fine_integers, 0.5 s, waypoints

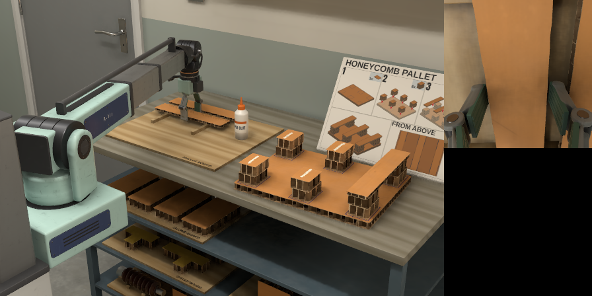R 814 260 29, 0 0 -100, 100 3 0, 62. Camera -731 -1151 843, 70 58 -41, 63 -78 -2
81425,26002,2874,-21934,-22491,70,6215

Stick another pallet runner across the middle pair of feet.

81390,25988,2766,-21937,-22490,66,5112
